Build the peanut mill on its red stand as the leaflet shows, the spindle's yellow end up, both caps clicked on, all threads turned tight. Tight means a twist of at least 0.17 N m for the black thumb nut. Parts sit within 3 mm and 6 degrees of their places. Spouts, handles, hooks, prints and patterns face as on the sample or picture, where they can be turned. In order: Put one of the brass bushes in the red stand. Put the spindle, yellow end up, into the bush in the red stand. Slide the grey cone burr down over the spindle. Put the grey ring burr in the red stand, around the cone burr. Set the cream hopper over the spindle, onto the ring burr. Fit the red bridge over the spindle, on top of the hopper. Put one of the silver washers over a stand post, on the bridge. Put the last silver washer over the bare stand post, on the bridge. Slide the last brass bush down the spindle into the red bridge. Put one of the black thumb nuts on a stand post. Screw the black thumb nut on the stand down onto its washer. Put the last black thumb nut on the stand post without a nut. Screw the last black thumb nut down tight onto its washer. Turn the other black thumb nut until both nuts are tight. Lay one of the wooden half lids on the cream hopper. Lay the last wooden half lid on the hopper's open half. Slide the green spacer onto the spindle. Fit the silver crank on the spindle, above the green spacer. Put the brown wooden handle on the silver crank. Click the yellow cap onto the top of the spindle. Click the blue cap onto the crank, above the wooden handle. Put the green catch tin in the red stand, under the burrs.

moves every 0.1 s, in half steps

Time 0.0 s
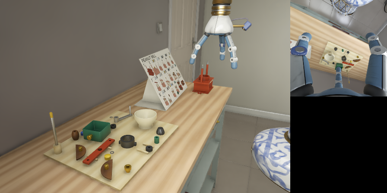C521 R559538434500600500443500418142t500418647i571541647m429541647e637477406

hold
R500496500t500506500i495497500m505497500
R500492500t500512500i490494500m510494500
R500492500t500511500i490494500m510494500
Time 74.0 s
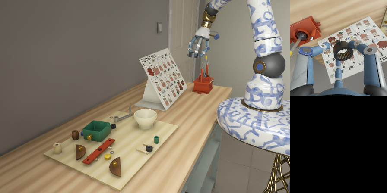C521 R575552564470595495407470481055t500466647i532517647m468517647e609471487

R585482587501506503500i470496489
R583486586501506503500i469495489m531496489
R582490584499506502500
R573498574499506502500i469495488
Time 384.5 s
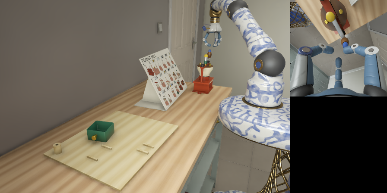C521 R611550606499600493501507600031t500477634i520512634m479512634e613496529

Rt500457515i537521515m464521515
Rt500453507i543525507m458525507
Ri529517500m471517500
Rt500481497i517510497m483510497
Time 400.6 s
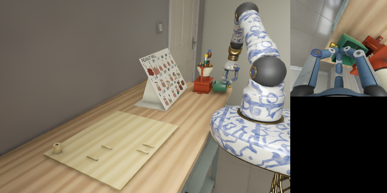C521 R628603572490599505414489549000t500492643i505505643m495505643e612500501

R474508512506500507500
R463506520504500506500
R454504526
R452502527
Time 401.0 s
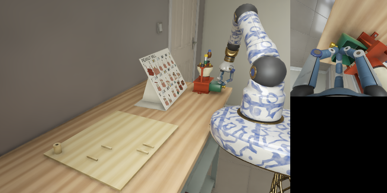C521 R620605576485599508414483549000t500492643i505505643m495505643e611502503

R461502520
R475502514
R491502507
hold
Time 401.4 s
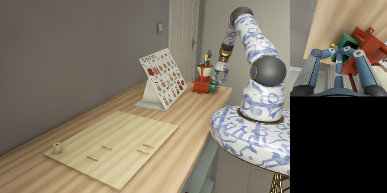C521 R614606580485599508414483549000t500492643i505505643m495505643e608504504

hold
hold
R500498500500500500500t500518488i478485481m523485480
Rt500512493i485489488m516489487
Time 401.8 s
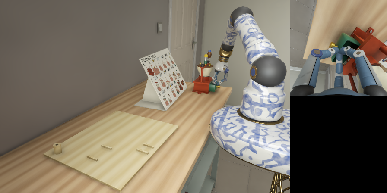C521 R614606580485599508414483549000t500492643i505505643m495505643e608504504

Rt500499499i499498498m501498498
Rt500490503i510504503m490504503
Rt500490503i511505503m489505503
Rt500491503
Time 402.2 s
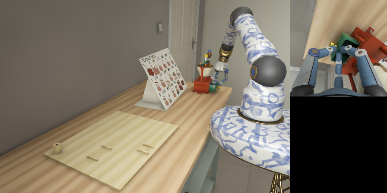C521 R614606580485599508414483549014t500483646i512507645m488507645e608504504

Rt500496501
Rt500499500i502501501
Rt500501500
R498492499
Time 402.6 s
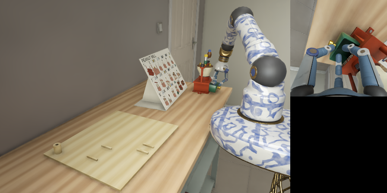C521 R614606580485599508414483549023t500480647i517510646m484510646e608504504

R500482500
R501476498
R503476497
R511488493497500497500
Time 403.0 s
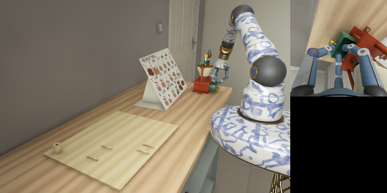C521 R614601579485599508414483549023t500481647i517510647m484510646e608502503

R524502488498500495500t500504500i498498500m502499500
R537510480504500506500t500506500i496497500m504498500
R546512474511500521500t500506500i496497500
R543520476514500526500t500506500i495498500m504497500
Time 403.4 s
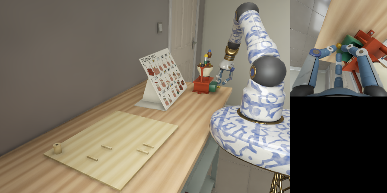C521 R621603575480597511415477548014t500486647i514508647m487508646e615500501

R530528483512500524500t500506500i495498500m504497500
R512534492509500516500t500506500i495498500m504497500
R503532499507500511500t500506500i495497500m504498500
R492520505i495497500m505498500
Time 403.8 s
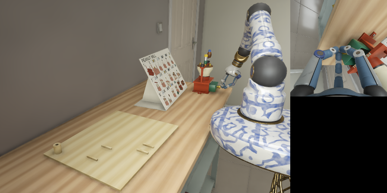C521 R625609574467593518420462546002t500493647i509505647m491505647e625501500

R481510510i495497500m505498500
R474504514t500503499i497498499m503498499
R470500517t500506497i494496496m505496497
R468500518i494496496m505497497
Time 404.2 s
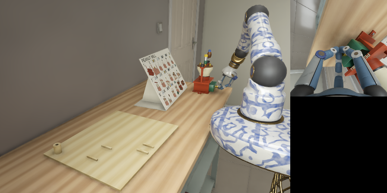C521 R620611576467592518420462546000t500494648i507504648m493504647e623503502

R468500518i494496496m505497497
R470500517m505497497
R473498516
R481498512
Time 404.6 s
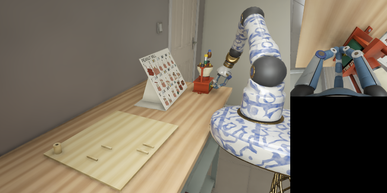C521 R613611580467593518420462546000t500494648i507504647m493504647e619505503

R487500506t500505497
Ri494497497
hold
R495500502i495498497
Rt500505497i495499497m505499498
hold
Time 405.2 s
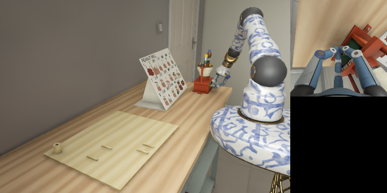C521 R612611581467593519420462546000t500492647i507502646m493502646e619505504

Rm504500498
hold
R498500499i495500498
R504496495
R514490490t500504497i496500498m503500498
R524478488499500497500t500494500i505504500m495504500
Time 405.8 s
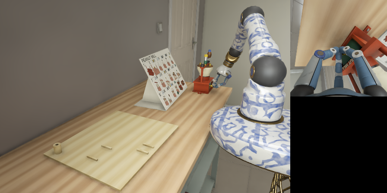C521 R614609579467593518420462546000t500493646i507505647m493505646e620504503

R527460484496500492500t500479501i517510501m484510501
R525440484492500486500t500474500i522513500m479513500
R525426486489500483500t500480499m483510500
R521430489489500483500
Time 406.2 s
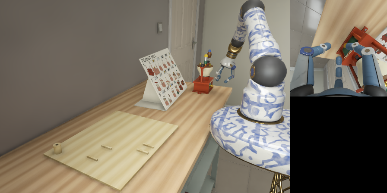C521 R620596576476596513416473548047t500467646i527516647m474516646e616497499

R516442491492500486500t500497500i504502500
R508460495495500492500
R508476496496500494500
Rt500501500m500499500
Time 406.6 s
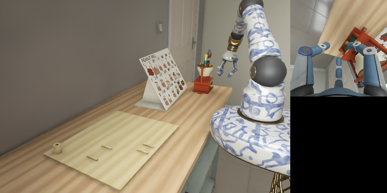C521 R622588575483598510415480549052t500466647i529517647m471517646e613494496

R500498500i500499500
hold
hold
hold
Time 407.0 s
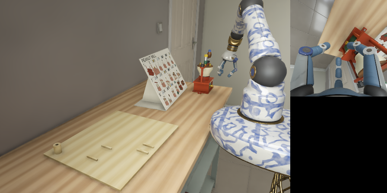C521 R622588575483598510415480549051t500467647i529517647m471517646e613494496

hold
hold
hold
hold
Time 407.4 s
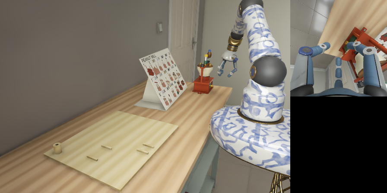C521 R622588575483598510415480549051t500467647i529517647m471517646e613494496

done
